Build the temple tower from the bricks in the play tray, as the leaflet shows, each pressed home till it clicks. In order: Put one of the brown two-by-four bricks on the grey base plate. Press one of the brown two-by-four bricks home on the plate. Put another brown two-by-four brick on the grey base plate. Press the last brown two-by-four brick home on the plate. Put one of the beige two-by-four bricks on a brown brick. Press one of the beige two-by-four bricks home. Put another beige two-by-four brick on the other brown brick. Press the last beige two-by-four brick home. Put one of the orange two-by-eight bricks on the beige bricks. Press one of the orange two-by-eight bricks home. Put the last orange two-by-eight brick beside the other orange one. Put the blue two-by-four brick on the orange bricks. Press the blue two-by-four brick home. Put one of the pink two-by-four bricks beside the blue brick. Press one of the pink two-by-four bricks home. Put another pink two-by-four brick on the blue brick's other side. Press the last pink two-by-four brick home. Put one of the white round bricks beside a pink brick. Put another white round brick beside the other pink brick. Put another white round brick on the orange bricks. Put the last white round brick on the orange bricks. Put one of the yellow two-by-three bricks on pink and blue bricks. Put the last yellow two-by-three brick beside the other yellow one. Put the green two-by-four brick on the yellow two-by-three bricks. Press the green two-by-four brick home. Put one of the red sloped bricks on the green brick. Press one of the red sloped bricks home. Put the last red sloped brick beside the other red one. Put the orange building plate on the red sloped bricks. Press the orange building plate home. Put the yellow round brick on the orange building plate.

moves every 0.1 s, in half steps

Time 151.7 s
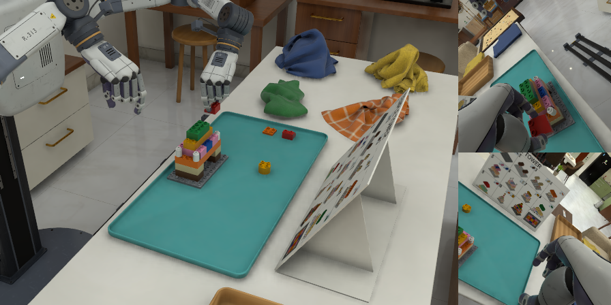C532 R443635506500600500591500458031t515515624i515578625m507543574r490540566l479539559e375610450 L487666568500600501536499593015t515474624i515434625m507455563r490457556l478458551e463616662

L487486464498440500500e491470514
L487486464498440500500e493460506
L487488464500438500500
L487490464500440500500
L487488464498440500500
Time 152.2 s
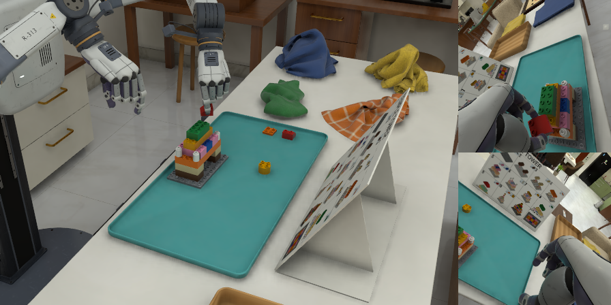C532 R443635506500600500591500458031t515515624i515578625m507543574r490540566l479539559e375609450 L484663560500600501488499599015t515474624i515434625m507455563r490457556l478458551e462607662

L489490463498438500500
L487490464500438500500
L487492464500438500500e506456445
L489492463500438500500
L489494463500438500500
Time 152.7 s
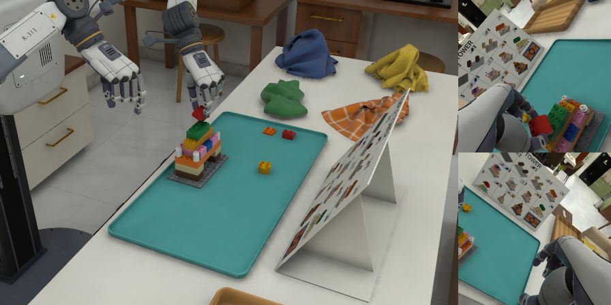C532 R443635506500600500591500458031t515515624i515578625m507543574r490540566l479539559e375609450 L481660550500600500435500576015t515474624i515434625m507455563r490457556l478458551e463596651

L490494465500442500500
L491498471500452500500
L493500477500464500500
L494504485500476500500
L496504493500486500500e498490476
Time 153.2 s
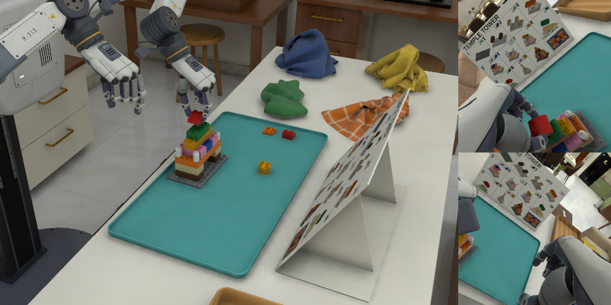C532 R443635506500600500591500458031t515515624i515578625m507543574r490540566l479539559e375609450 L478660543500600500411500546015t515474624i515434625m507455563r490457556l478458551e464593636

hold
L500500500
hold
hold
L500512500500500498500
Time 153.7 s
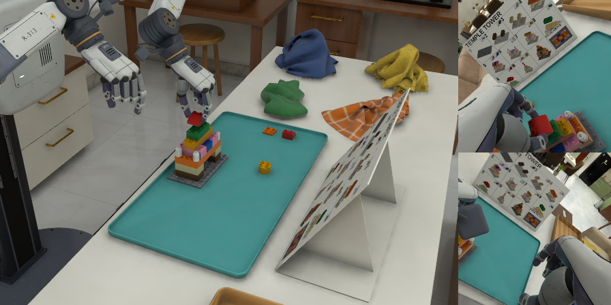C532 R443635506500600500591500458031t515515624i515578625m507543574r490540566l479539559e375609450 L478660543500600500410500544015t515474624i515434625m507455563r490457556l478458551e464592635

L498524500
L498524499500500498500t501478494i504522492
L500518500
L502510500
L502506500
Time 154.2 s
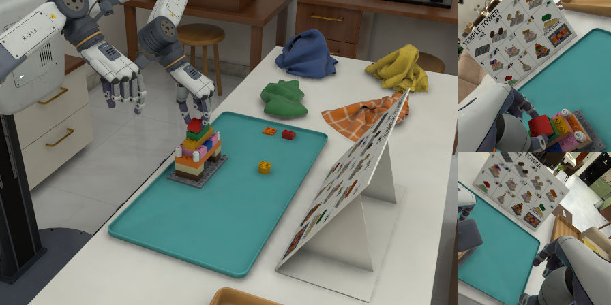C532 R443635506500600500591500458031t515515624i515578625m507543574r490540566l479539559e375609450 L478665543501600499410501544015t515475624i516434625m507455563r490457556l478458551e465594634

L502504501
L501504504
L497504503
L494504501
L495504497
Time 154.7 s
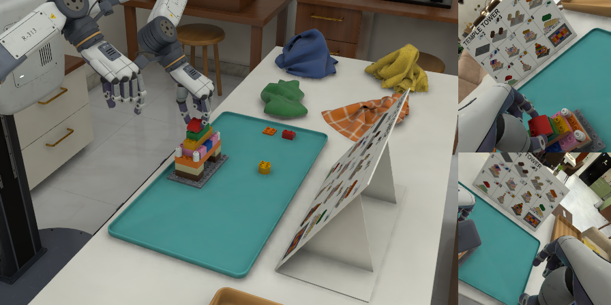C532 R443635506500600500591500458031t515515624i515578625m507543574r490540566l479539559e375609450 L478665543501600499410502544015t514474624i516434625m507455563r490457556l478458551e465594635

L499504496
L503504497
L506504499t504478493
L502506501
L499510502
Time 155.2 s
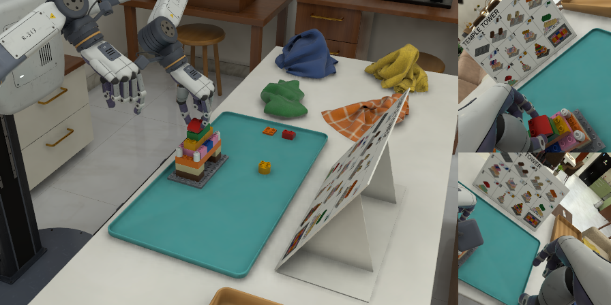C532 R443635506500600500591500458031t515515624i515578625m507543574r490540566l479539559e375609450 L478665543501600499410502544015t514474624i516434625m507455563r490457556l478458551e465594634

L499514502503500503500
L499520502503500505500
L497522503500500498500
R502502500 L497522503496500493500
L497522503499500496500t504479494
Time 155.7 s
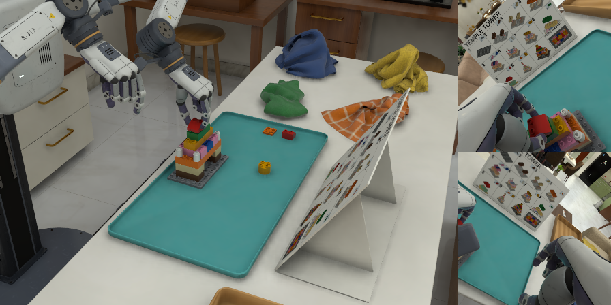C532 R443635506501600500591500458031t515515624i515578625m507543574r490540566l479539559e375609450 L478665543504600498410504544015t514473623i515433625m507455563r490457556l478458551e465595634

L499522502503500503500
Le501502496
hold
hold
L500512502t502484496i502517495
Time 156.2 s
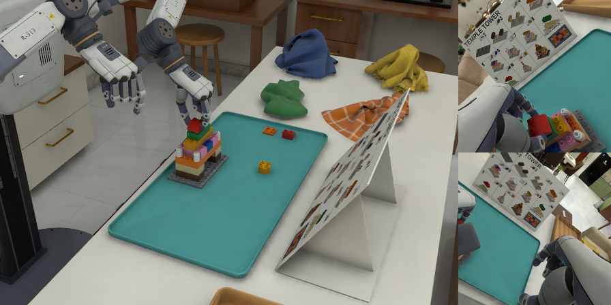C532 R443635506501600500591500458031t515515624i515578625m507543574r490540566l479539559e375609450 L478665543503600499410503544015t514473624i516433625m507455563r490457556l478458551e465595634

L500502500503500503500t501495499i501506499
L500498500t500501500i500499500
L500492500500500502500t500503500i500497500
L500476502t500504500i500495500
L497464505t501509500i500491500m500501505r500502504l501502502
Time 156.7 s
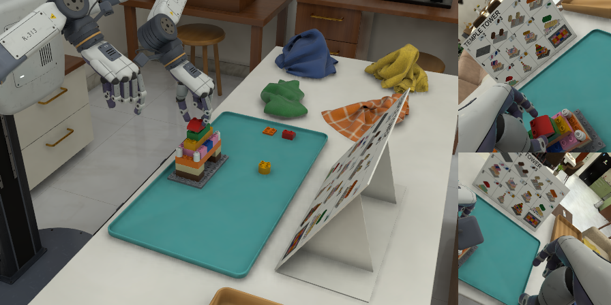C532 R443635506500600500591500458031t515515624i515578625m507543574r490540566l479539559e375609450 L478662543501600499410502544021t514478624i515428625m507455563r490457556l478458551e464594635

L476472520m500502507r500501503l500501503e490478519
L457492535m500501509r500502507l501502506e490484527
L464510529i500499500r500501504l500500504
L484520512m500499504r500500504l500500502
L496524501r500500502l500500502
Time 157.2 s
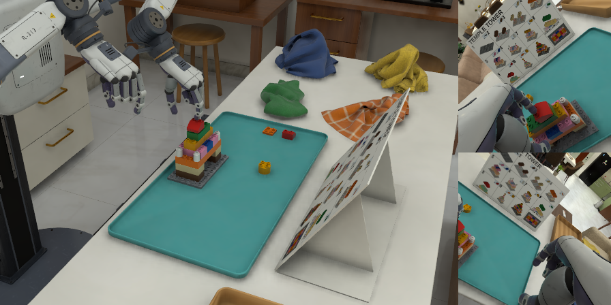C532 R443635506500600500591500458031t515515624i515578625m507543574r490540566l479539559e375609450 L472662548502600499410502544030t515485624i515423625m507456573r490459563l478460557e463591639

L498524500r500500502
L495528503t500500501r500500502
L494530501m500500501r500500502l500500501
Lr500501501
Li501500501r500501501
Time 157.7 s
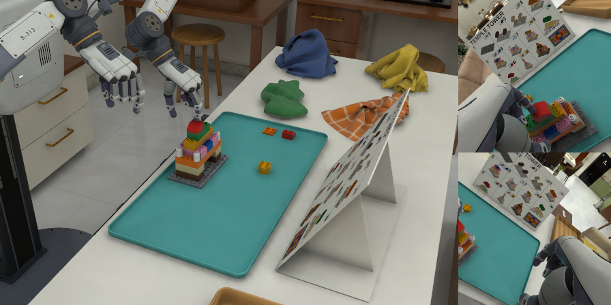C532 R443635506501600500591499458031t515515624i515578625m507543574r490540566l479539559e375609450 L471663548504600498410505544031t515485625i514422624m507456574r490459566l478460559e464593639

Ll501501501
Li501500502
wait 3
L500512502i502500501
L502498501
L504486499
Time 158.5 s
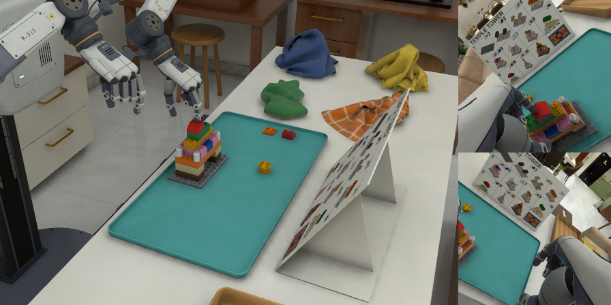C532 R443635506501600500591500458031t515515624i515578625m507543574r490540566l479539559e375610450 L471663548504600498410504544031t515485625i515421626m507456574r490460566l479461560e463592639

L502480501e493482504
L510480506i499501500e494486510
L522486513i499500499
L543496525i499500499
L562506535
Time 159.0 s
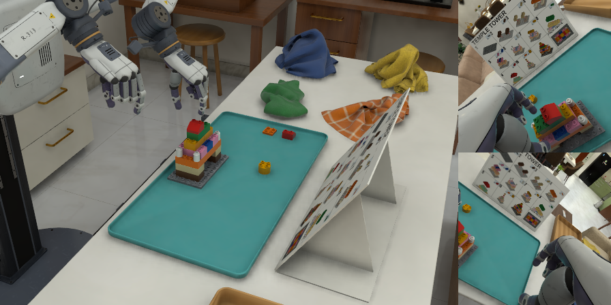C532 R443635506501600500591500458031t515515624i515578625m507543574r490540566l479539559e375609450 L474659550502600499410502544031t515485625i515422626m507456574r490460566l479461560e462591643

L578516545
L586522552500498500500e497526550
L591526555e495524548
L590528553500498500500e496526538
L592532552e498528533
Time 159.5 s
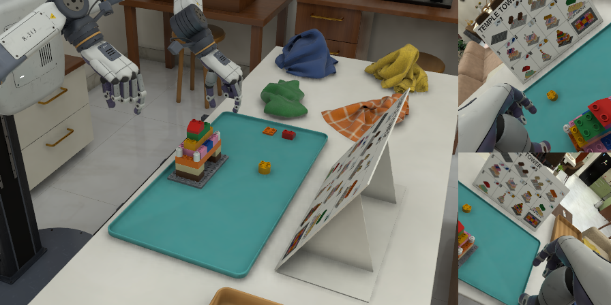C532 R443635506500600500591500458031t515515624i515578625m507543574r490540566l479539559e375609450 L497664563501600500410501543031t515485625i515422625m507456574r490460566l479461560e462597655

L590534553500498500500
L588534553
L588536551
L588540551500498500500
L588544551e506528501
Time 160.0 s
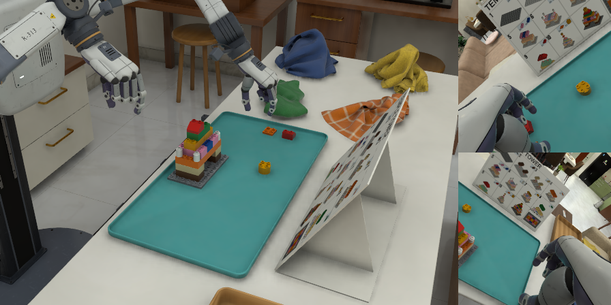C532 R443635506500600500591500458031t515515624i515578625m507543574r490540566l479539559e375609450 L518672575500600500409500542031t515485625i515422625m507456574r490460566l479461560e462606660

L586546550e507524494
L581548547
L569548539500498500500
L550546529
L531538517
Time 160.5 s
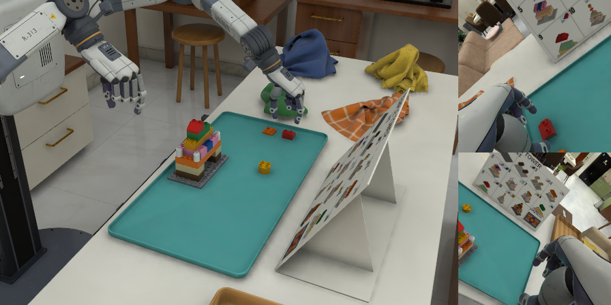C532 R443635506500600500591500458031t515515624i515578625m507543574r490540566l479539559e375609450 L539685587499600500409499541031t515485625i515422625m507456574r490460566l479461560e465613657

L514528509
L505514503
hold
hold
L500500500
hold
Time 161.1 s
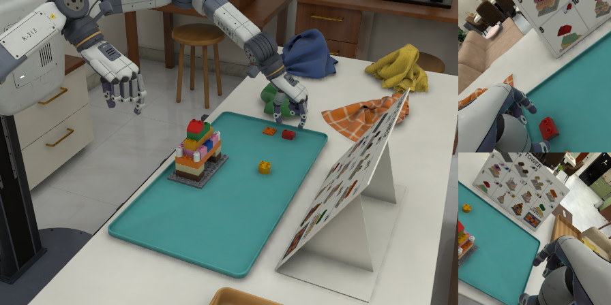C532 R443635506500600500591500458031t515515624i515578625m507543574r490540566l479539559e375609450 L541689588500600500409500541031t515485625i515422625m507456574r490460566l479461560e465616656

L500512500t500495500i500505500
L500530500
L500538500t500495500i500505500
L500532500t500495500i500505500
L500518498t500495500i500505500
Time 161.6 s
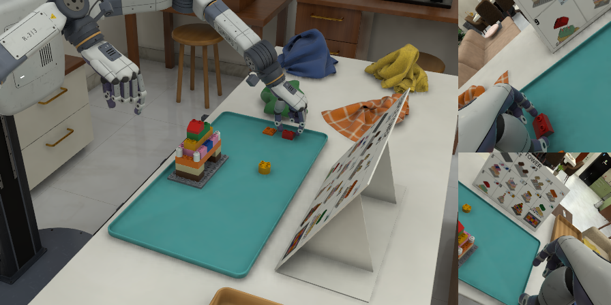C532 R443635506500600500591500458031t515515624i515578625m507543574r490540566l479539559e375609450 L541696588500600500409500541021t515478625i515429626m507456574r490460566l479461560e466619655

Lt500495500i500505500
Lt500495500i500505500
Lt500499500i500501500
Lt501491498i501509498m500500499r500500499l500500499
Lt501482495i502517495m500500497r500500497l500500497
L500492500t502476492i503523492l501500497
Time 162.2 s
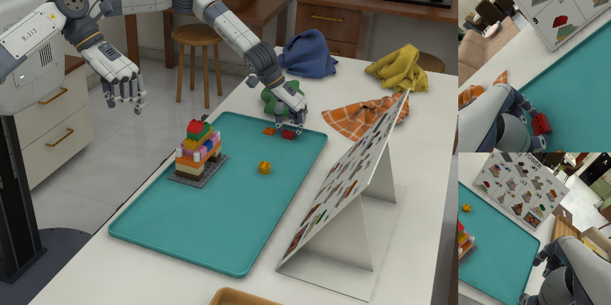C532 R443635506500600500591500458031t515515624i515578625m507543574r490540566l479539559e375609450 L541696588500600500409500541015t515474625i515432625m507456573r490460565l479461558e466619655

L500476500m500500497r500500497e499484502
L490456494t502477493i504524492m500500497r500500497l501499497e496472507
L476442487m500500497r500500497e493462512
L459430473m500500497r500500497l500500498
L439426461m500500497r500500497l500500498
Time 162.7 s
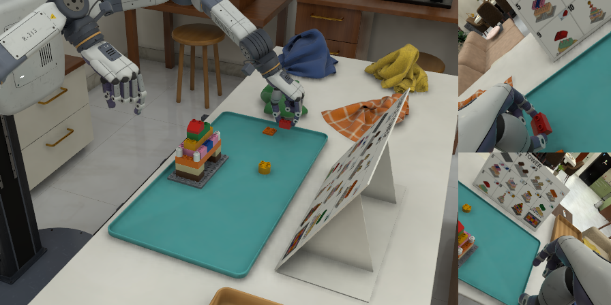C532 R443635506500600500591500458031t515515624i515578625m507543574r490540566l479539559e375609450 L537685586500600500409500541014t515473624i515433625m507456568r490460561l479460554e464612657

L422428448
L415436444m500500497r500499497l500499498
L410444441e494462493
L408450439m500500497e496460484
L405454438m500499498r499499499l500499499e497460478
